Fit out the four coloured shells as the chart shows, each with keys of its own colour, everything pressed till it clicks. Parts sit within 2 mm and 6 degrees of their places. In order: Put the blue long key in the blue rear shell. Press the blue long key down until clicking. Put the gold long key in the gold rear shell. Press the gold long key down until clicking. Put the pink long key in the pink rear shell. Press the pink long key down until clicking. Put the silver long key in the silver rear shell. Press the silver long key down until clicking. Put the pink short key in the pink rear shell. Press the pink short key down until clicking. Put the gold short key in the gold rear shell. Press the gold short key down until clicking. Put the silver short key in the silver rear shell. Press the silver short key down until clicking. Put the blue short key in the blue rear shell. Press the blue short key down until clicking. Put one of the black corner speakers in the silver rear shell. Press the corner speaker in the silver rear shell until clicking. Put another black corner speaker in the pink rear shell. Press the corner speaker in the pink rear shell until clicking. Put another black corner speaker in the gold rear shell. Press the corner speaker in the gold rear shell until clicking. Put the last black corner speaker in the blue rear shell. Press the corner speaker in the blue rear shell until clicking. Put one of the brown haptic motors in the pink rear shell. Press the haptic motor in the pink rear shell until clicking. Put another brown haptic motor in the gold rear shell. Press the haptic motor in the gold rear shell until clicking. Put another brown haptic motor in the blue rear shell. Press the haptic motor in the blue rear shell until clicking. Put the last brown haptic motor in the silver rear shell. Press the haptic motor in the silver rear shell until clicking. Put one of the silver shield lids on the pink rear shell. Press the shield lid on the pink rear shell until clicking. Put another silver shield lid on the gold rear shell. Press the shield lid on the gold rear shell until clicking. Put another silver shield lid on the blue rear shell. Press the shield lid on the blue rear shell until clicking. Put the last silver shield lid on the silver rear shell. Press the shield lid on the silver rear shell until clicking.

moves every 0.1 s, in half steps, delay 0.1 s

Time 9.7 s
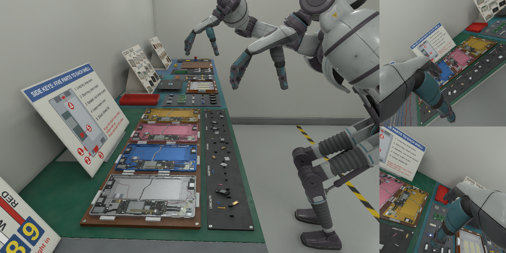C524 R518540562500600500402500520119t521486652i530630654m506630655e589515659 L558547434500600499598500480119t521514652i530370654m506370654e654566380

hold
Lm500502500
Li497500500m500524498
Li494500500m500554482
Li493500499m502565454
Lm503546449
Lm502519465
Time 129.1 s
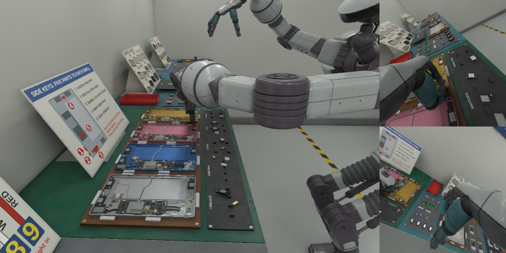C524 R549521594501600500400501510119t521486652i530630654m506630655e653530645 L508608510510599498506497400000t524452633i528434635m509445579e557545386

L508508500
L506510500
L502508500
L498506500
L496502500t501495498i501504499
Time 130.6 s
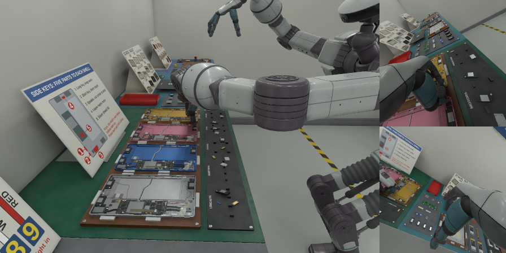C524 R549521594501600500400501510119t521486652i530630654m506630655e653530645 L509609510510600498506498400000t524455633i527428635m509446590e557546386

L500494506520502508500
L500498516516502506500m500499501
L498502514m500500501
L498504508
L500506502
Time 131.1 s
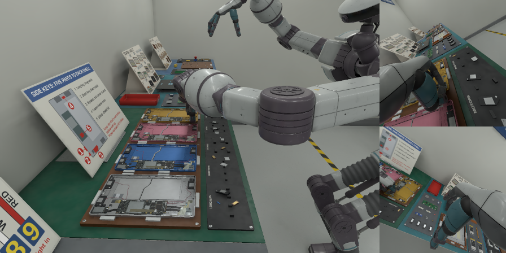C524 R549521594501600500400501510119t521486652i530630654m506630655e653530645 L508608513504599512505511401000t524456633i527428635m509446592e559552381

L500510498e502496496
L500512498e502498496
L500514500
L500518500500500500500t500502502
L500518502
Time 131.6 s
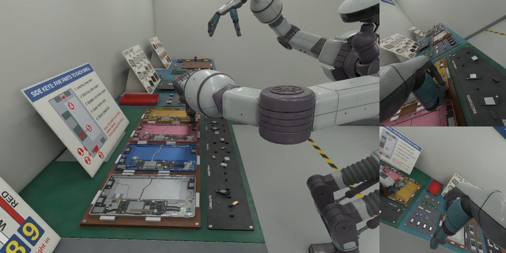C524 R549521593500600500400500510119t521486652i530630654m506630655e653530645 L508609513504599512505512401000t524454631i527428635m509446593e559551381

L500518502t500503503
Lt500504504
hold
Lt500504505
Lt500505505
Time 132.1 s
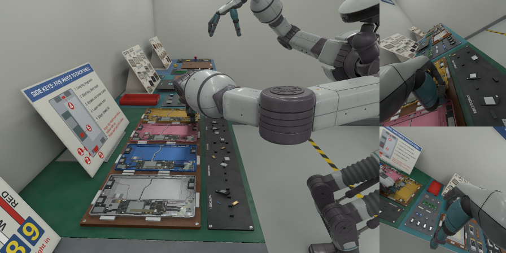C524 R549521593500600500400500510119t521486652i530630654m506630655e653530645 L508609513504599512505512401000t524454631i527428635m509446593e559552381

L500522502t500505505
L500526500t500505505
L500528500t500506506
hold
Lt500507506
Lt500508507
L500524502
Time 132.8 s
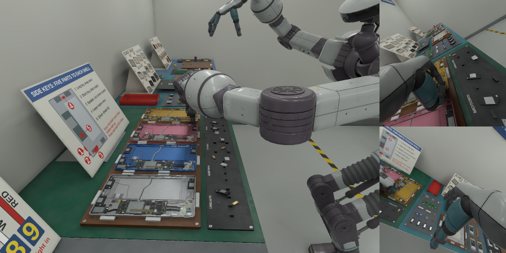C524 R550521593500600500400500510119t521486652i530630654m506630655e653530645 L508609513503599512505512401000t524453632i527428635m509446593e559552381

L500508502t499509507
L500494500
L492488490496500498500t500509505
L487488478492500500500
L485492474488500500500t500503501e498470504
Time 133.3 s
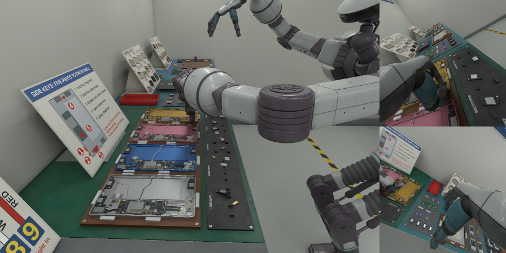C524 R549521594501600500400501510119t521486652i530630654m506630655e653530645 L507607512504599509505509401004t524461638i527428635m509446593e558550382

L487496478486500502500t500495497e496470508
L492498488490500502500t500493495
Li500500501
hold
hold
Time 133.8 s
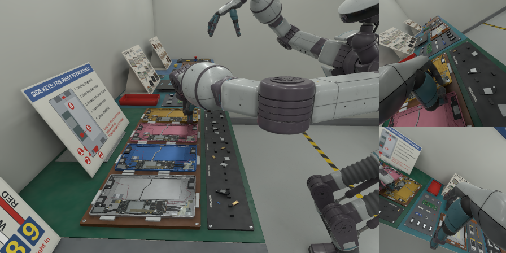C524 R549521594501600500400501510119t521486652i530630654m506630655e653530645 L505607508503600502505502400000t524456634i527428636m509446593e558546382

L510500510504500494500
L517502522510500490500
L521508527514500486500
L517512522514498488500
L510510512508498492500
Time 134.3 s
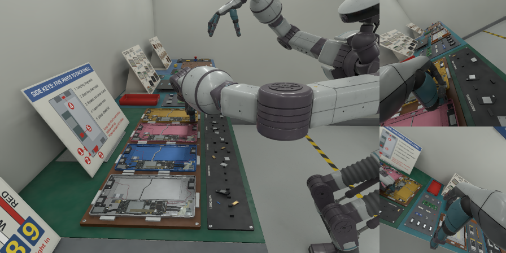C524 R549521594501600500400501510119t521486652i530630654m506630655e653530645 L509607512510599509505509401000t524456633i527428636m509446593e558550383

L506508504
L502506502
L500508500
L500508500
L500510500
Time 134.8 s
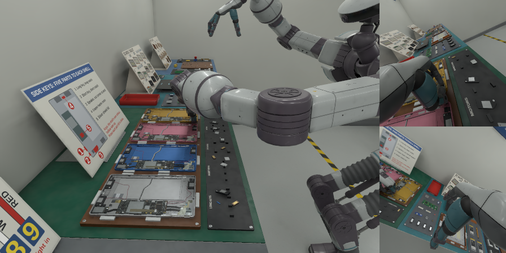C524 R549521594500600500400500510119t521486652i530630654m506630655e653530645 L510609513512599512506511401000t524455633i527428636m509446593e558553383

L500512500
L500514500
L500516502
L500518502t500502502e500504502
L500518502t500502503e500504502
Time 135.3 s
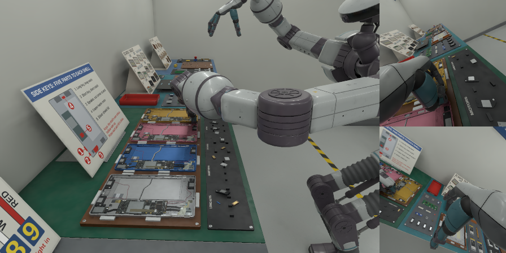C524 R549521593500600500400500510119t521486652i530630654m506630655e653530645 L510609513512599512506511401000t524455631i527428636m509446593e558553383

Le500506502
Lt499503504
hold
hold
L502502502t499504505
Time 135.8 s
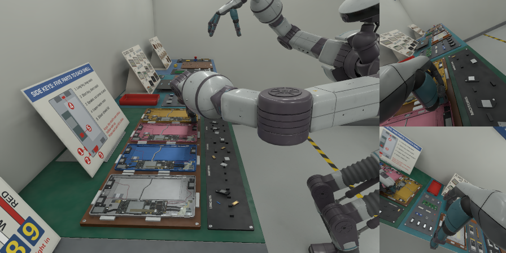C524 R549521593500600500400500510119t521486652i530630654m506630655e653530645 L510609513512599511506511401000t525454632i527428636m509446593e558553383

L502486500t499506505i500499500
L506476488500506500500
L511468470500512502500t500503501e509486476
L517474450500522504500t501499498e511490470
L521486436498530506500t501498497e513498466
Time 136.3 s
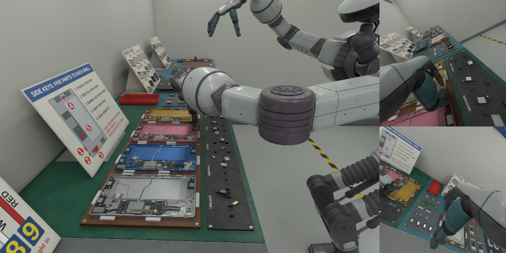C524 R549521594501600500400501510119t521486652i530630654m506630655e653530645 L511604509512599510500510401003t524460636i527427636m509446593e559551381

L524498431496534506500e517506462
L524500427496534506500t500499499e519508460
L526500425498534506500e519504460
L528502423498534506500e521504458
L526506425498534508500e519502462
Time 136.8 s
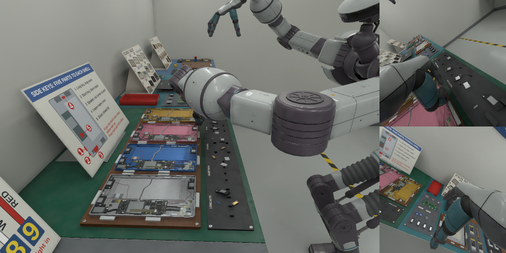C524 R549521594501600500400501510119t521486652i530630654m506630655e653530645 L518603490507600506471508405001t524457634i527427636m509446593e563552370

L526508431498534508500e519504466
L523514439498534506500e517506472
L519520444498532506500
L513528462498524504500
L506528480
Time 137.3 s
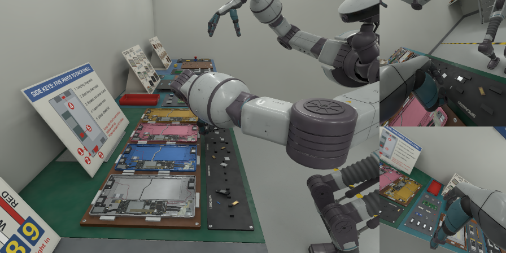C524 R549521594500600500400501510119t521486652i530630654m506630655e653530645 L523607474501600505444504417001t524457634i527427636m509446593e569553361

L502520494498504498500
hold
hold
hold
L514502498
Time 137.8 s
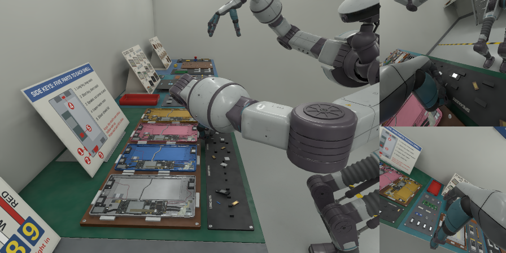C524 R549521594501600500400501510119t521486652i530630654m506630655e653530645 L523610472501600504442504419001t524457634i527427636m509446593e569555361

L526504499500502500500
L522508499
L510510500
L502512500e500500500
L500510500e500496500
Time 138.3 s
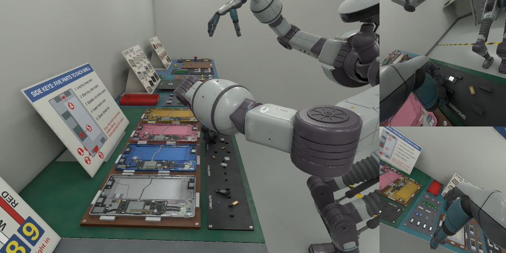C524 R549521594500600500400501510119t521486652i530630654m506630655e653530645 L527611472501600504441504419001t524457634i527427636m509446593e571556359

L500506500
Li500499500
hold
Lt500497500i500503500
Lt500495500i500504500
Li500504500
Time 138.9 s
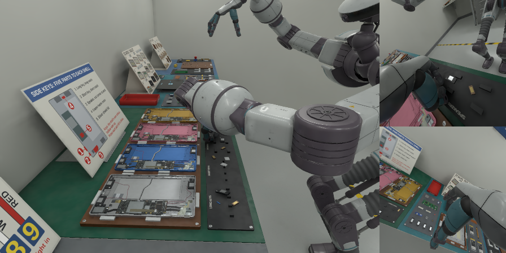C524 R549521594501600500400501510119t521486652i530630654m506630655e653530645 L527612472501600504441504419000t524456633i527428635m509446593e571556359

Lt500496500i501504500
Li501504501
Lt500497500
Lt500500499i499500500
Lt500498498i500502498m500500498
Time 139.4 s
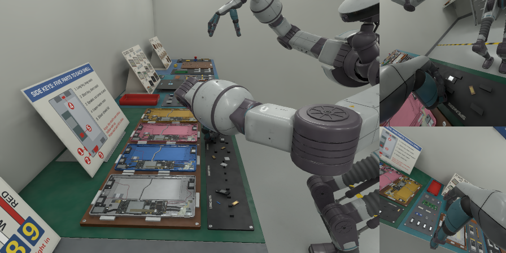C524 R549521594500600500400500510119t521486652i530630654m506630655e653530645 L528612472501600504441504419000t524451633i528434635m509446593e570556359

Lt501495497i501504497m500501496
hold
Lm500500496
Lm500500496
Lm500500496
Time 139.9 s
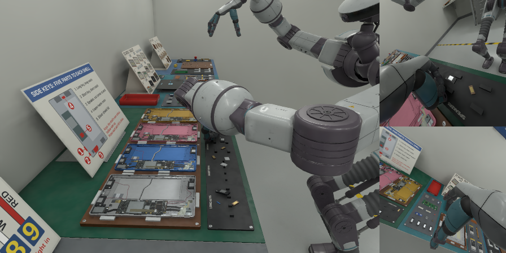C524 R549521594501600500400501510119t521486652i530630654m506630655e653530645 L527612472501600504441504419000t524451633i528433634m509446588e570556359

Lm500500496
hold
L500496498m500500496
L500486498
L500476486
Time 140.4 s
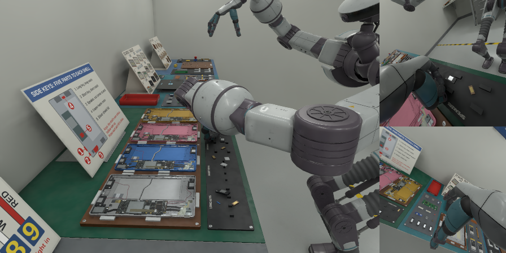C524 R549521594501600500400501510119t521486652i530630654m506630655e653530645 L528612472501600504441504419000t524451633i528433634m509446582e571556359

L503470464500498500500m500499498
L504476434498492500500e533484449
L504486406496484500500e550484431
L503494390496480498500e562488421
L501494386498480498500e566488424
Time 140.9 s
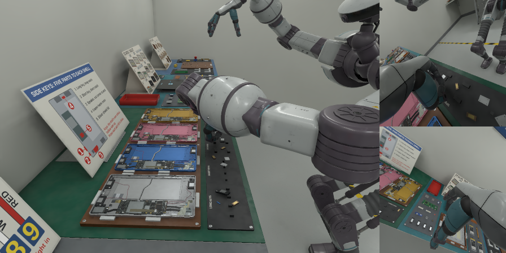C524 R549521594500600500400501510119t521486652i530630654m506630655e653530645 L528606456501600502447502415000t524451633i528433634m509445579e577553349

L499500386498482496500e564490431
L499498386496482496500
L497500386496482496500
L495500386496482498500
L493500386496482498500e561490453
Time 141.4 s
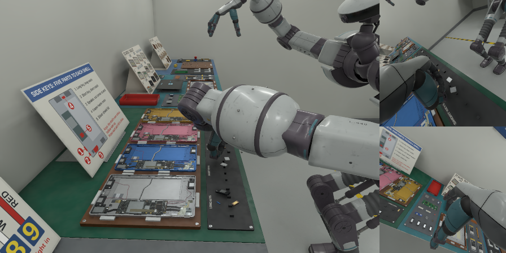C524 R549521594500600500400500510119t521486652i530630654m506630655e653530645 L528606426503600501463502407000t524451633i528433634m509445579e595551331

L491500386496482498500e557488459
L487500386496482498500e551490465
L483504388496482496500e545492471
L475502389496480496500
L469500391496480498500
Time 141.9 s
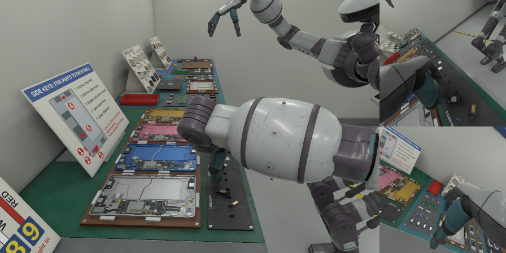C524 R549521594500600500400500510119t521486652i530630654m506630655e653530645 L524606396505600499479500402000t524451633i528433634m509445579e609549321

L458500395496478498500
L446502401496478496500e494496504
L436504414496478496500e476494513
L432504430496478498500
L437506449496482498500
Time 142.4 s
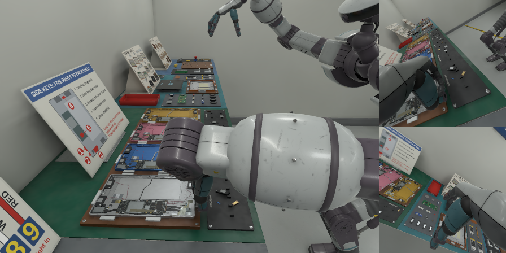C524 R549521594500600500400500510119t521486652i530630654m506630655e653530645 L511607371509600499499499400000t524451633i528433634m509445579e610548320

L451506469496488500500
L468506485
L486502496
L496500500498500500500
hold
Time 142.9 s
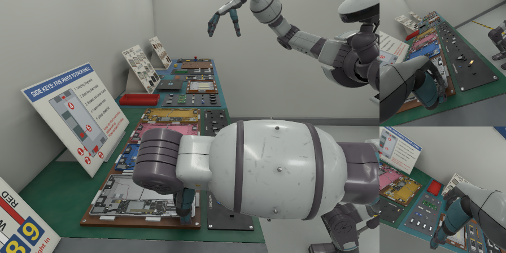C524 R549521594501600500400501510119t521486652i530630654m506630655e653530645 L502608365510599498506497400000t524451633i528433634m509445579e604549324

hold
L504504502
L506508502
L506510500
L502508500
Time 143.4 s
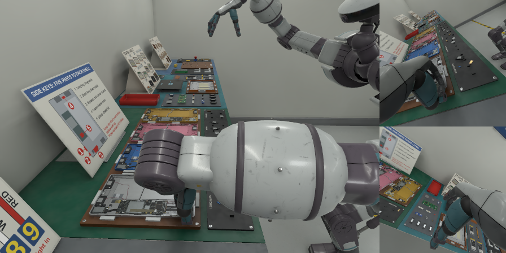C524 R549521594501600500400501510119t521486652i530630654m506630655e653530645 L503609365510599497506497400000t524451633i528433634m509445579e604549324

L498504500
L494502502t500496498i500503499m500499500
Lt500499499i500501499
Lt500501500i500499500m500501500
Lm500501500
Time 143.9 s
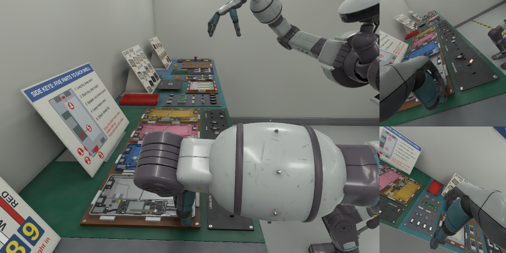C524 R549521594501600500400501510119t521486652i530630654m506630655e653530645 L502610365510599498506497400000t524452633i528434634m509444579e604550324

Lt500501500i500498500m500501501
Lt500502500i500497500
Lt500503500i500497500m500500501
Lt500502500i499497500m500500505
L500500500502500502500i499498501m500500507
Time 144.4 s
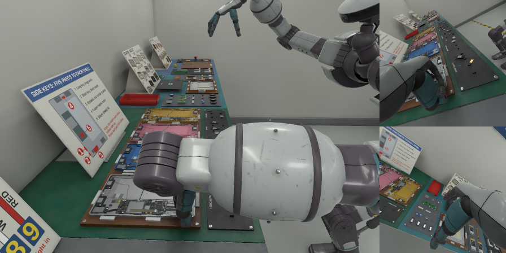C524 R549521594501600500400501510119t521486652i530630654m506630655e653530645 L502610365510599498506497400000t524455633i528430634m509446580e604550324

L500496500512500506500m500501509
L500492500520502508500m500500507
L500492506520502508500m500499505
L498496516516500506500
L498502514
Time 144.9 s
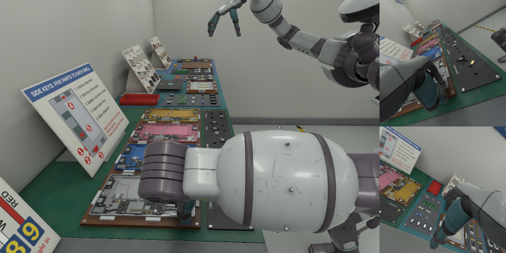C524 R549521593500600500400501510119t521486652i530630654m506630655e653530645 L502608367505599509505509401000t524455633i527428635m509446592e606551323

L498504506m500500501
L498506502
L500510500
L500512500t500501501
L500516500
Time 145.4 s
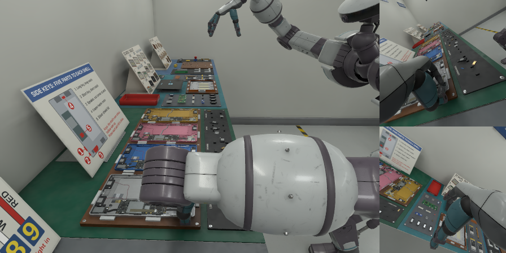C524 R549521594500600500400500510119t521486652i530630654m506630655e653530645 L501609368504599512505511401000t524455632i527428635m509446593e606552323

L500518502
L500520502
Lt500503503
Lt500503504
Lt500504504
Lt500504505
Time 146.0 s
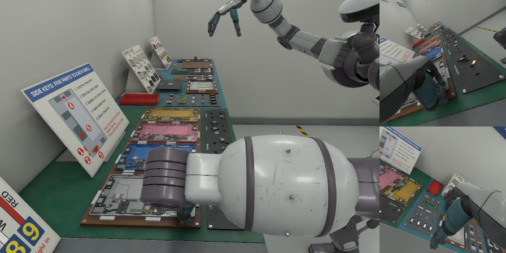C524 R549521594500600500400500510119t521486652i530630654m506630655e653530645 L501610368504599511506511401000t524454631i527428635m509446593e607553323

hold
L500522502t500505505e496500502
L500526502t500505505e496502502
L500528502e496504502
Lt501505506
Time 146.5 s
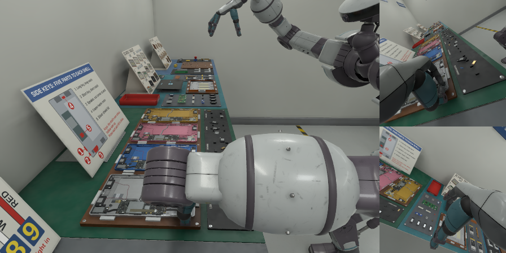C524 R550521594500600500400500510119t521486652i530630654m506630655e653530645 L502610368503599511506511401000t524454632i527428635m509446593e606552323

Lt501506506
hold
L500524502t500507506
L500506502t500507507
L502486502t500510506i499497500
L514476506498496500500t500511505i499496500
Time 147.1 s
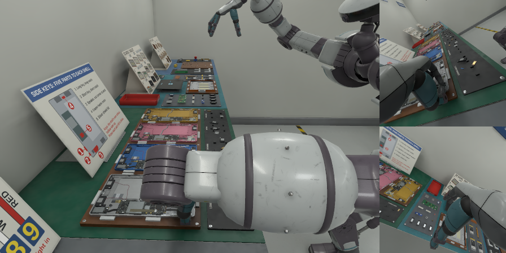C524 R549521594500600500400500510119t521486652i530630654m506630655e653530645 L501609368504599511505511401000t524456635i527428635m509446593e606552323

L530470513494490500500t500508502
L553478523490480500500t500498497
L569492534486474500500t500495495
L569508534484472500500t500495496
L559518529484476500500t500497498
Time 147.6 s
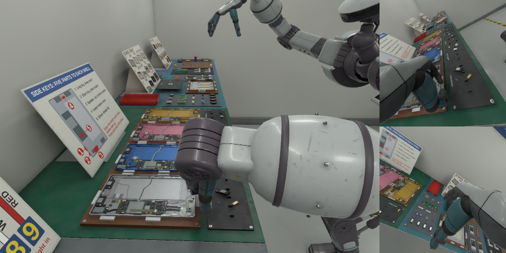C524 R549521594500600500400501510119t521486652i530630654m506630655e653530645 L513604373503600502520501402006t524461634i526424635m509445593e618549316

L540526519490484498500
L520528510496492498500e518496492
L506520502e504496498
L500508500
hold
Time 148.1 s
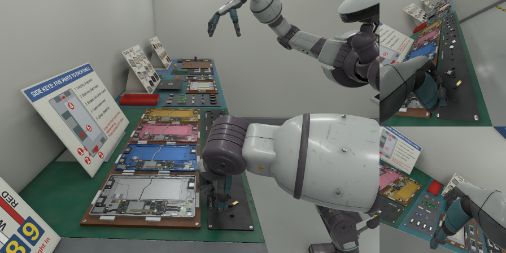C524 R549521594501600500400501510119t521486652i530630654m506630655e653530645 L520610377504600496531495405004t524459633i526424635m509445593e627547312

L500500500500500500500
L502500502500498500500
L506502506500496500500
L510504508500494500500
L508508506
L504510504
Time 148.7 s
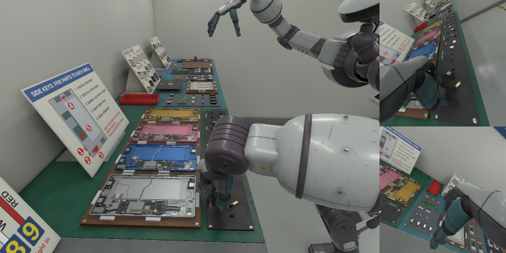C524 R549521594501600500400501510119t521486652i530630654m506630655e653530645 L521610378504600496533495406004t524459633i526424635m509445593e628547312

L502512502
L500510500
L500504494
L498502486
L498502482
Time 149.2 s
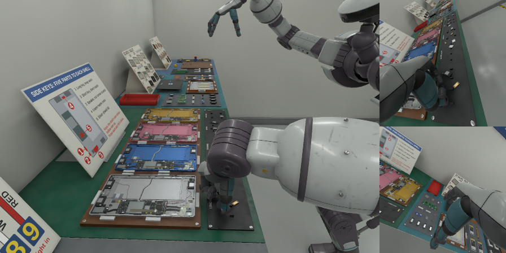C524 R549521594501600500400501510119t521486652i530630654m506630655e653530645 L522612378504600496534495406004t524459633i527425635m509445593e629548311

L498502484
L498502484
L498502484
L498502482i500500501
L498502484
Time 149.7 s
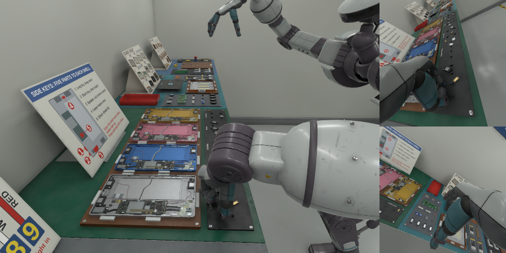C524 R549521594500600500400501510119t521486652i530630654m506630655e653530645 L522612374504600496534495406004t524459633i527425635m509445593e630548311

L500498492
L500496498
L500496502
hold
Li500500499
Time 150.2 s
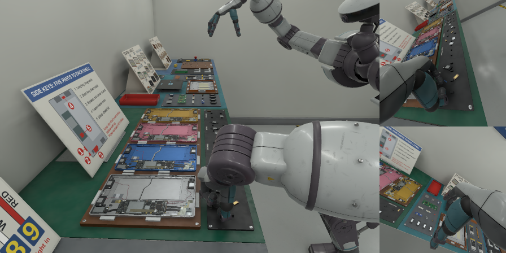C524 R549521594501600500400501510119t521486652i530630654m506630655e653530645 L521611372504600496534495406003t524459633i527424636m509445593e630547311

hold
hold
L500496500
L500490500
L500482502500508500500
L498478506500518500500
